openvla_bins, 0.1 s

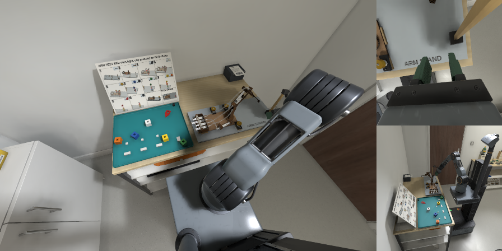R 467 -60 753, -13 6 99, 97 -21 14, 40. Base. Camera 682, 0 -57 -82

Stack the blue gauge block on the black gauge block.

109 124 117 128 136 139 108 128 128 128
